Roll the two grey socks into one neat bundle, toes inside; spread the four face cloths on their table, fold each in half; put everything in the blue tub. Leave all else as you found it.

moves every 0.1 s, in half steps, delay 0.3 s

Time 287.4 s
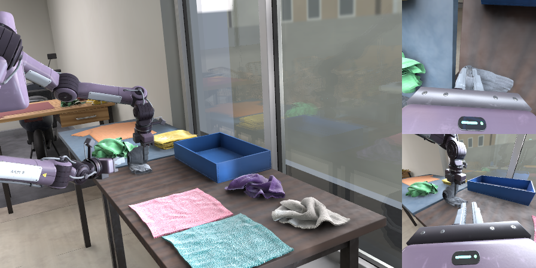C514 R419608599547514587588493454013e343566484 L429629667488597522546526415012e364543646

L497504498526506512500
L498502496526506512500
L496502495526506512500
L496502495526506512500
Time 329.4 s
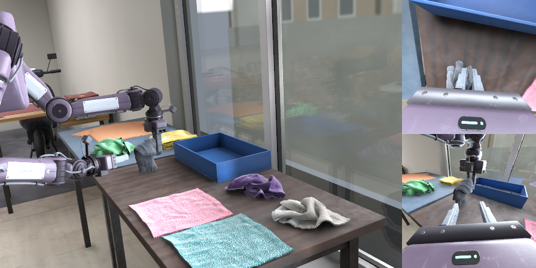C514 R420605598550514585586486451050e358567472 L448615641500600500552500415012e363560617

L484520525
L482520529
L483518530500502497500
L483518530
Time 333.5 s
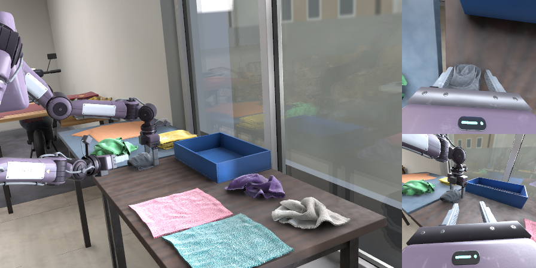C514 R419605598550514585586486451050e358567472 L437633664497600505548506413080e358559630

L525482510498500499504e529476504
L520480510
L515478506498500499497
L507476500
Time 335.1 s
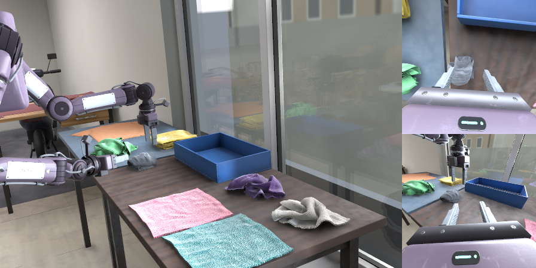C514 R419605598550514585586486451050e358567472 L439611662500600501545501411069e361560623

hold
hold
L497496498
L500494497
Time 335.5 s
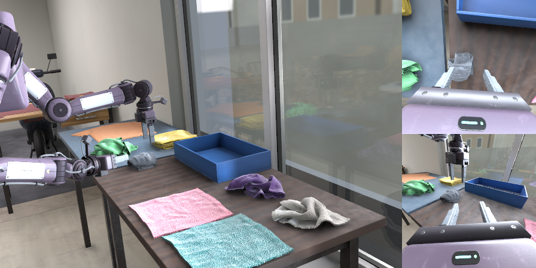C514 R420605598550514585586486451050e358567472 L437608660500600500545500411069e360561620

L508492499501500498500
L523482499505500494500
L538468498508500489500
L555456496512500484500
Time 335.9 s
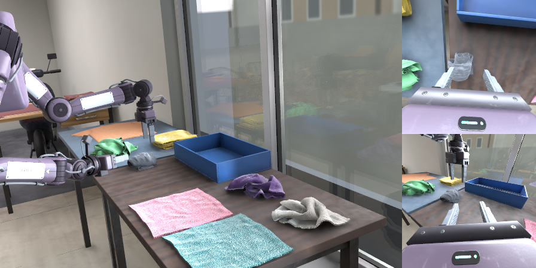C514 R419605598550514585586486451050e358567472 L438607660500600500545500411069e360561620

L569444491514502478500
L581430484516502475500
L588422477517502473500e528468526
L593412471515504469500e530462530
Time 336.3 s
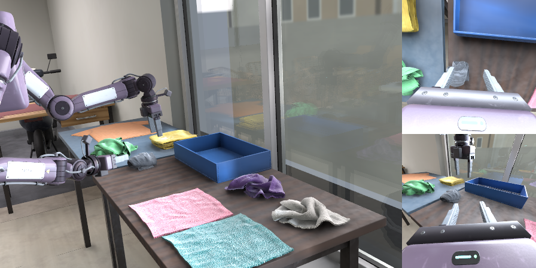C514 R419605598550514585586486451050e358567472 L448600660510599508545502411069e362559622

L594408462515506466500e530460530
L592404448513508465500e529456531
L585404438512510467500e528452530
L578408430509512467500e528448530
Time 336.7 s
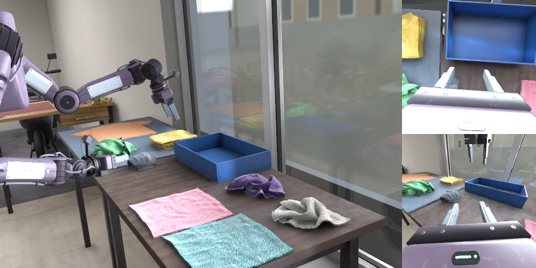C514 R420605598550514585586486451050e358567472 L468582654532593519543504410069e368553627

L567420425507514470500e526446532
L552434424504516474500e524442532
L538448427501516478500e520440530
L527464433499516484500e517438527
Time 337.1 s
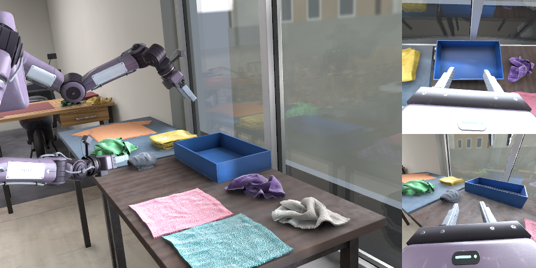C514 R419605598550514585586486451050e358567472 L485564642553582523538502408069e374543633

L513480445499514492500e516436526
L501496458497510498500e512438524
L490510476495506504500e509438521
L483518493497502508500e506436522
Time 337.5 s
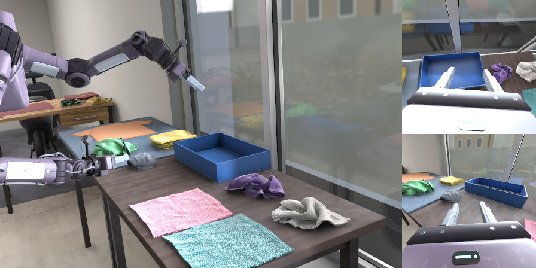C514 R420605598550514585586486451050e358567472 L496552625568571517526499403069e379530640

L476524512497498510500e503438520
L470526525495494514500e500444517
L466526537497490515500e500446510
L463524545498488516500e498454513
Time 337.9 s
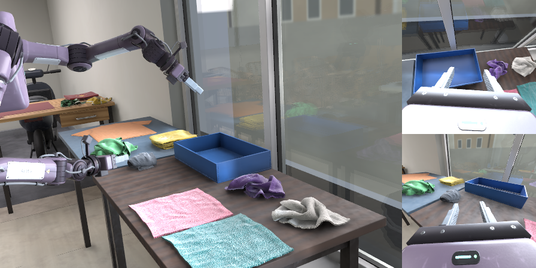C514 R420605598550514585586486451050e358567472 L494555621567573513523497403069e380516645

L464520550497486515500e497456510
L464516550498484513500e497464508
L465512549499484512500e498472506
L468510544499486512500e497472500
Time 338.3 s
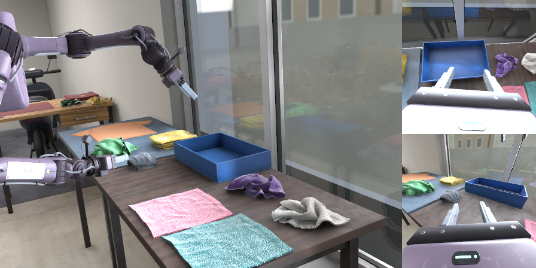C514 R420605598550514585586486451050e358567472 L488561628558580516529497404069e379504649

L474506536499488509500e500480500
L481500526499492504500e499482502
L485502517500494503500
hold
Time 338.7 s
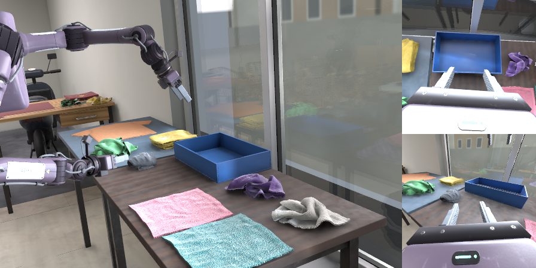C514 R419605598550514585586486451050e358567472 L480564639548585521541499409069e378497651

hold
L497498498
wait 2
R497498500498498499500
R497496508498496496500
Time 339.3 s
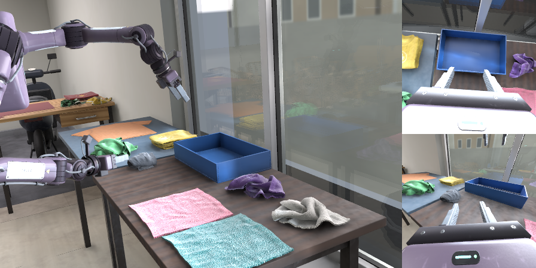C514 R420605598550514585586486451050e358567472 L478565643545586523545500411069e377495652

R495492516497492490500
R492490524495490484500
R491486533494486478500
R488484541490482473500e526512519
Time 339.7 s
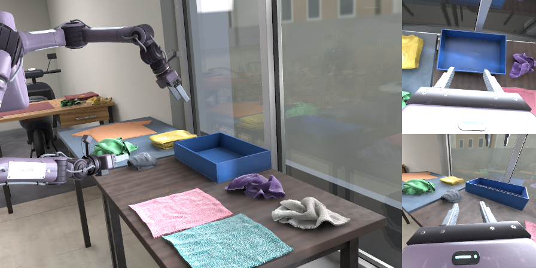C514 R419605599549514586587484453050e359567472 L478565643545586523545500411069e377495652

R484482545489478467500e531512522
R481480550488476462500
R480478552487474456500
R477476555488472449500e554510527
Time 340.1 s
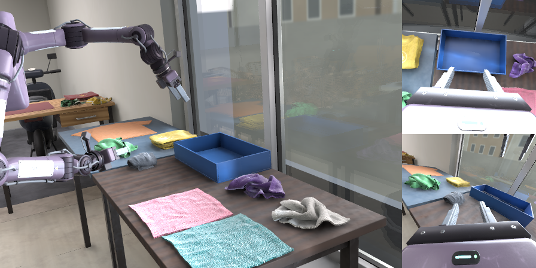C514 R417602607540511591587465466050e364569475 L478565643545586523545500411069e377495652

R474478556487468443500e556508531
R472480556486466438500e563506533
R471482553486464431500e569502535
R472484549488462425500e572496537
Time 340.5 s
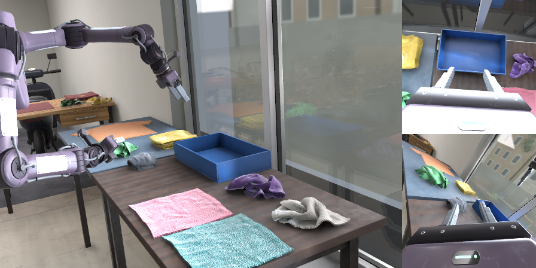C514 R413597619524508597573433487050e374571480 L478565643545586523545500411069e377495652

R474488543489462420500e576490538
R476494537490460416500e578486539
R482502531490458411500e579480540
R490506525491456407500e581472542
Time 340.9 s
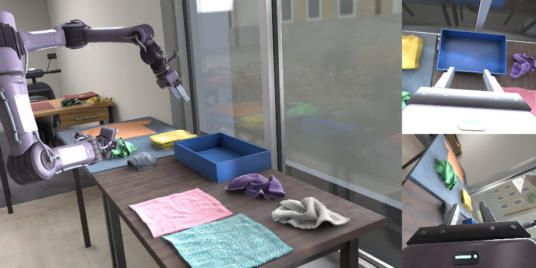C514 R408594630504510599534406508050e388572488 L478565643545586523545500411069e377495652

R498510516492454405500e581464542
R509514509493452404500e579458540
R523518502495452402500e577452541
R535518496495448402500e573444538
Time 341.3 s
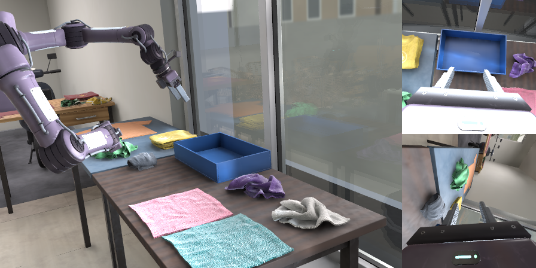C514 R404595638481524595455412514050e405568496 L478565643545586523545500411069e377495652

R550518489493446404500e569438538
R565516483491446407500e564434534
R578512475490446409500e558432532
R588504470489444410500e553426529
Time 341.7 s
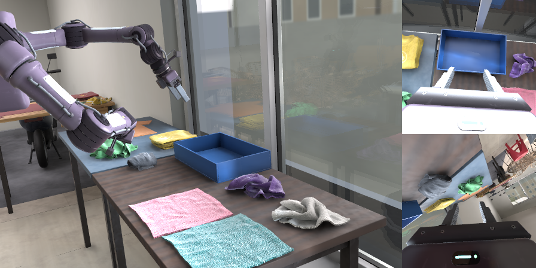C514 R411599638473546584406468487050e422557504 L478565643545586523545500411069e377495652

R598496467485446415500e549424528
R606486463482448420500e541424525
R612476458479448423500e535424523
R613468456477450429500e529424521
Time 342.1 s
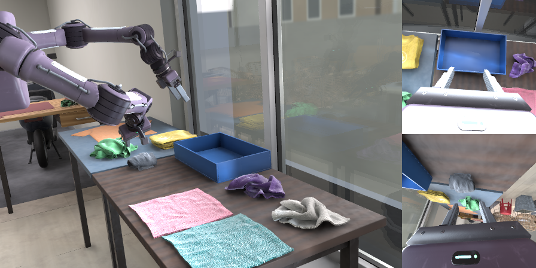C514 R429601633481570569420530448050e435542510 L478565643545586523545500411069e377494652

R612460455475452435500e524424518
R608452453474456441500e518430516
R604444452473460446500e513436512
R596440453472464453500
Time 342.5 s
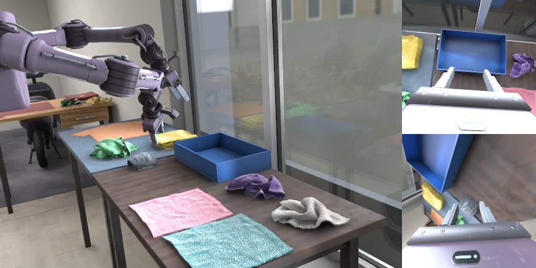C514 R455596624502585553471551419050e443525514 L478565643545586523545500411069e377494652

R586440453473468458500
R579440456474472461500
R569442459475476467500
R559444464477480474500
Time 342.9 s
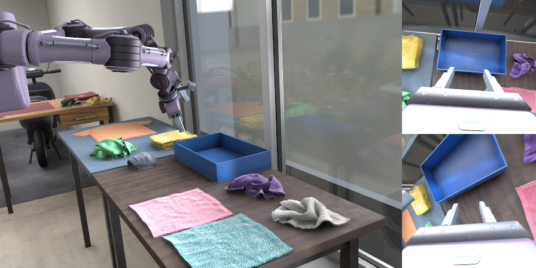C514 R475585615520589540511538408050e447510515 L478565643545586523545500411069e377495652

R546452467481484479500
R536458471483488483500
R529466477488492486500
R519476484491494491500
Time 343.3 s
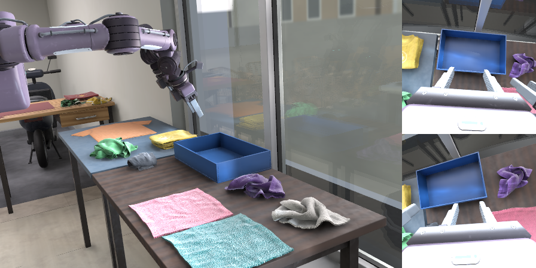C514 R493571605538588528538512408050e448499515 L478565643545586523545500411069e377495652

R509486491495496494500
hold
R497500498500500500500
hold
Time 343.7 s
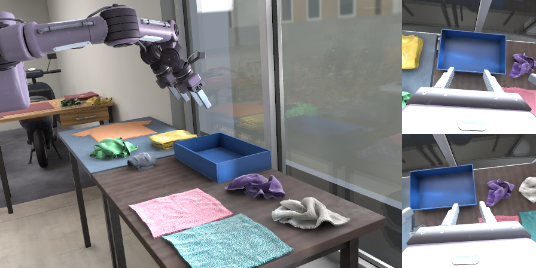C514 R499565601544587523544501410050e447494515 L478565643545586523545500411069e377495652

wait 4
R497498498
hold
hold
hold
B501495500
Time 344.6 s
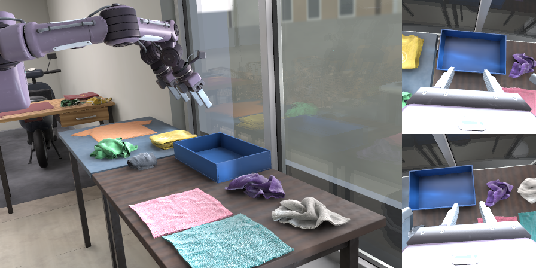C514 R499565601545587523545500411050e447493514 L478565643545586523545500411069e377495652

B503486499
B506475499
B509466499
B511458498
B512451498
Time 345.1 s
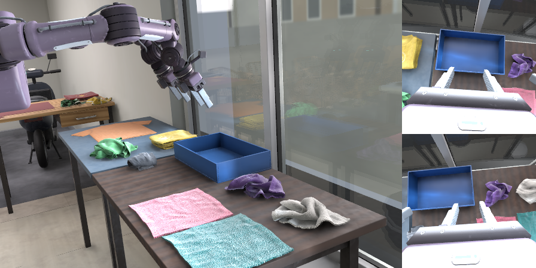C514 R501564599545587522545499411050e449493512 L480565641545586522545499411069e379495650

B513446498
B513443498
L494496501500500500500 B514442498
B514442498
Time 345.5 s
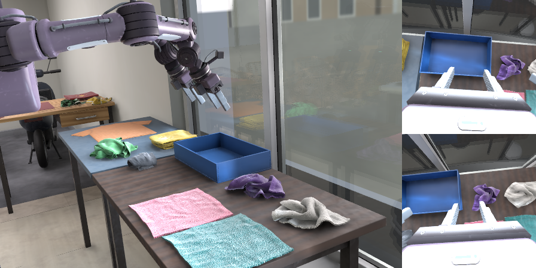C514 R516565581545587522544500410050e461493498 L495565624545587522544500410069e392495635

L498498499 B514443498
B513447498
B511452498
B510458498
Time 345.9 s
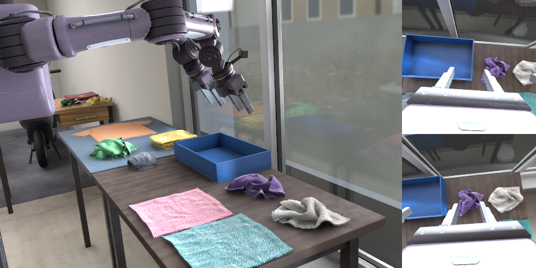C514 R533565560545587522544500410050e478493477 L513565603545587522544500410069e409494616

B508467499
B506476499
B503485499
hold
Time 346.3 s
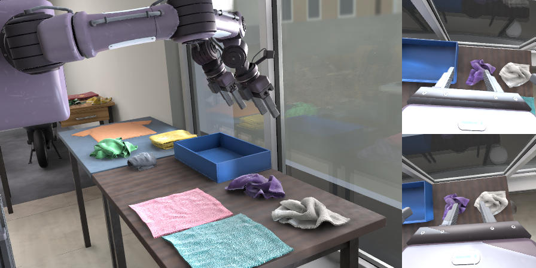C514 R548565542545587522543500410050e493493459 L527565585545587522543500410069e425494598

hold
B500500500
R497502500 L497502500
R501512496e500516507 L501512496e507516490
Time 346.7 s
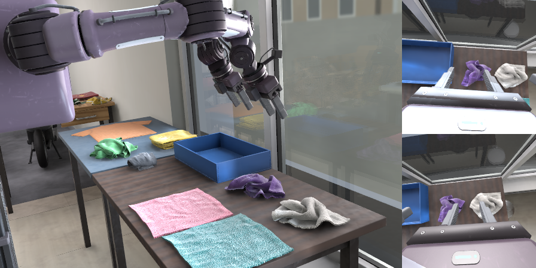C514 R551565538545587522543500410050e498493453 L531565581545587522543500410069e430494592

R502526494e500530507 L499524494e505530494
R498536496e500540507 L498536496e505540494
R496544499e500548507 L497544500e505546494
R496552502e500552507 L496552502e505554494
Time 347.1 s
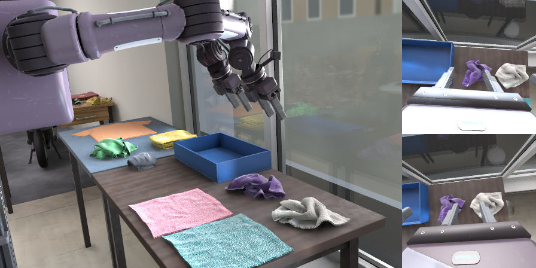C514 R551566539545587522543500410050e497494453 L531566582545587522543500410069e430496592

R497546500e500548507 L496546502e505548494
R497542498e500546507 L496542499e505546494
R497542498e500548507 L497542498e505548494
R497542498e500548507 L497542498e505548494
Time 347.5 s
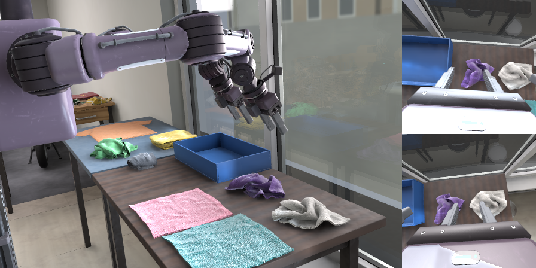C514 R551577538545587522543500410050e498504453 L531576581545587522543500410069e430505592

R498542499e500546507 L497542498e505548494
R498540499e500544507 L497540498e505546494
R498538499e500544507 L497538500e505544494
R497534500e500540507 L497534500e505540494
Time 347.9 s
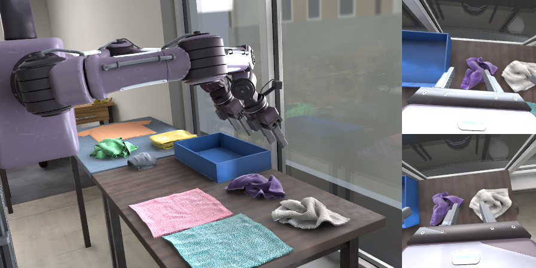C514 R551588538545587522543500410050e498514453 L531587581545587522543500410069e430515592

R496530499e500534507 L497530498e506534492
R496534499e500538507 L497534498e506538492
R497538498e500544507 L498538499e505544494
R498532499e500540507 L497534500e504540495
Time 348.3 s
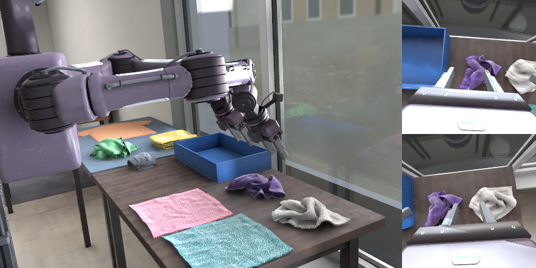C514 R551596538545587522543500410050e498523453 L531596581545587522543500410069e430524592

R498520499e498532506 L497522500e504532495
R497508498 L496508499e506520495
R497500498
hold
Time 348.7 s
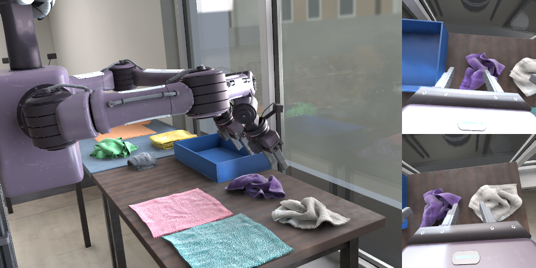C514 R551603538545587522543500410050e498531453 L531603581545587522543500410069e430532592

hold
R498502499
R497502500 L498502499500500500496
R487508511 L499504504500504500500
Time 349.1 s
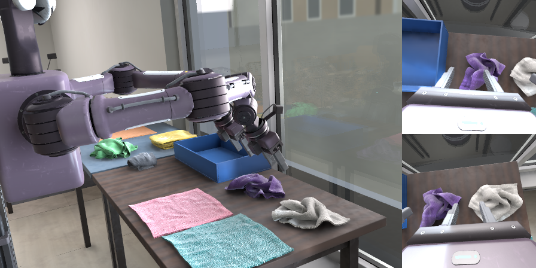C514 R551604538545587522543500410050e498533453 L531604581545587522543500410069e430534592

R478516524 L499508512500508500492
R475522531500498500500 L498512516500508500500
R475522531500498500497 L500514517499508502489
R477524528 L500514517499510502500
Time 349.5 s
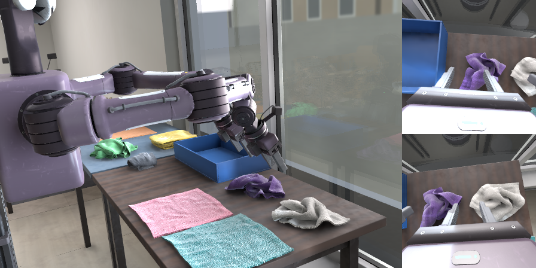C514 R550606540545587522543500410050e497534454 L531605582545587521541500409069e430535592

R481526523 L499512514500510500496
R485528521500498500500 L499512514500510500500
R487528518 L499510514500510500496
R489530512 L499512514500508500500
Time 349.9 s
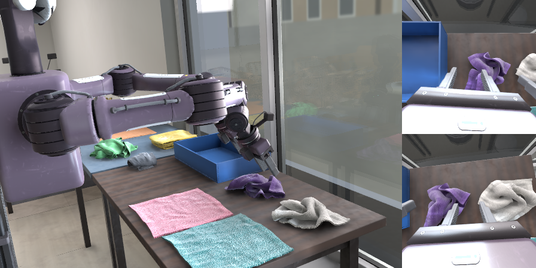C514 R546611546545587522544500410050e497536460 L531608586546587517536500407058e428536594

R491530509 L499512514499508502496
R498530506 L499512514500510503500
R504532505 L499512514500510500496
R511534505 L499512514500510500500
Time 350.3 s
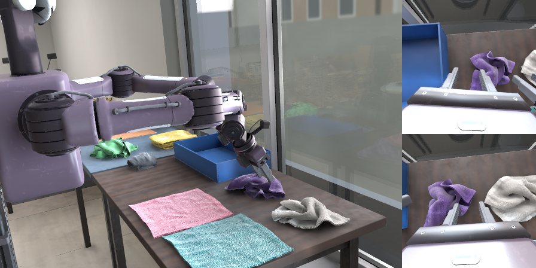C514 R543618550544587522545500411047e495540464 L532611589547587514529500404050e427537595

R514538508 L499512514499510502496
R519540509 L501512513499510502500
R522538511 L501512513500508500500
R515524506501498498500 L499506509500506500500
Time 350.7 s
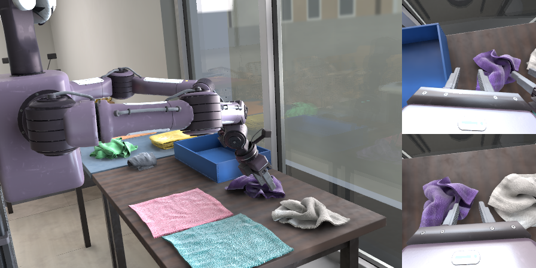C514 R544625552544587522545500411047e494544467 L532614593547588510521500402042e427539596

hold
hold
hold
hold
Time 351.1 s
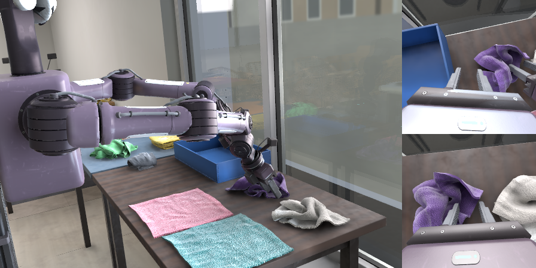C514 R549633555544587522545500411047e492549472 L533617596546588507515500401038e427540596

hold
hold
L498500496
hold
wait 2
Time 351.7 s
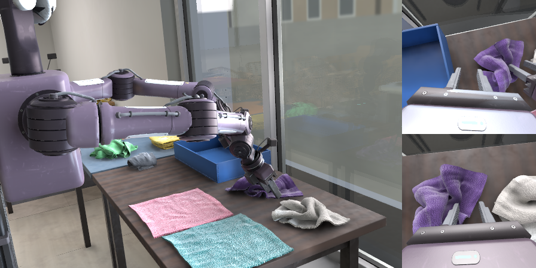C514 R549633555545587523545500411047e492549472 L533617596547588507515500401038e427540596

R495476494500496500497 L509498491500498500500
R491454489500490500495 L520500482501498498500
R496454485500486500500 L522502479
R501468488500486500500 L521504481501498498500
R510484493501484498500 L519506484
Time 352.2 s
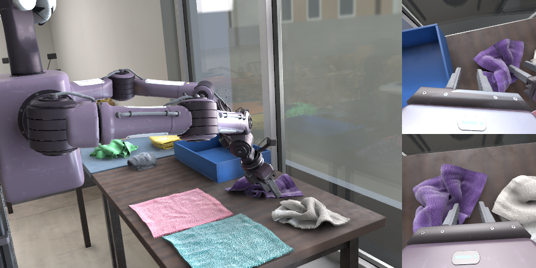C514 R548631555544587523547500412047e493548471 L534617595546588507516500401038e428540595

R522494496502482497497 L518508486501498498500
R535500503502482497500 L518508489
R547500507504482498500 L515510489501498498500
R550500509504480498500 L513512489500498497500
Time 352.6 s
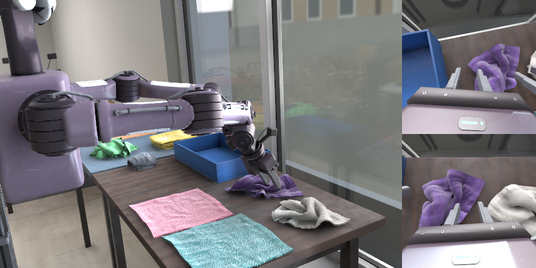C514 R549624552542586528556500417042e495543465 L539618591547588508517500401038e433541589

R552498510504480495497 L511512491500498497500
R543498512504482495500 L512512494501498498500
R531502508502484497500 L512516494501498498500
R518514506502490497500 L510526493
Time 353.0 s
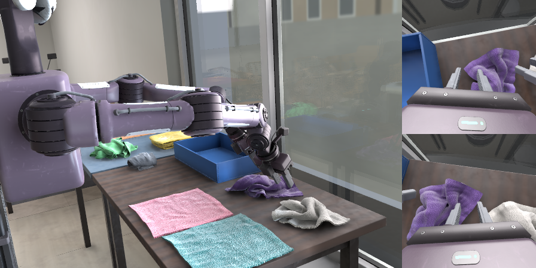C514 R559625554539585536568501426039e495544466 L544621589548587509518500402038e436544584

R508526506 L509536494
R502534504 L505540496
R499534502e462540556 L501538498
R496524499e467530543 L497524498e514528446
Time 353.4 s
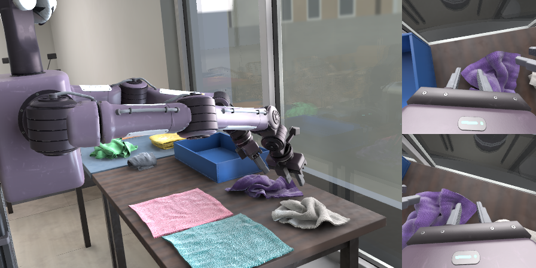C514 R567626557536583542576500435036e491548474 L547626588549587510519500402038e440547577

R492510497e480520525 L494510495e504514474
R490504493e489512512 L488504499501500498497e504512488
R489504495e493510507 L488504499500500500500e501510488
Re494508505 Le501508491
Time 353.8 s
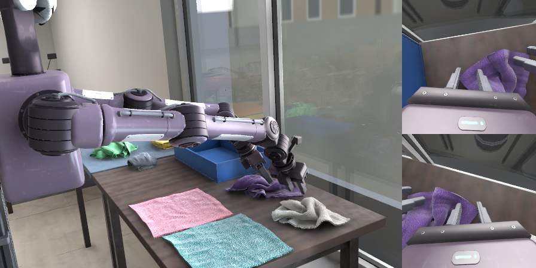C514 R569633558536583542576500435036e485554483 L550634588549587509519500402038e444553565

L488504499500500500496
L488504499
hold
hold
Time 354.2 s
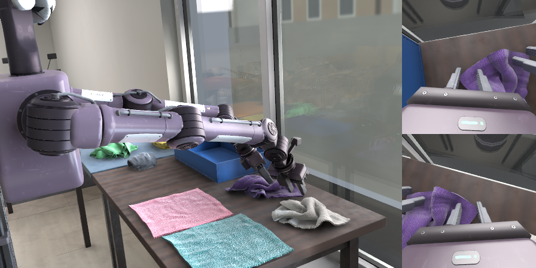C514 R569634558537583543576500435036e484555484 L550634588549586509519500402035e444554564

hold
R497504488499500502490e493510507 L487504508500500503490
R503504482499500502490 L485504514500500503490
R503504482500500500490 L486504512500498500490e498506503
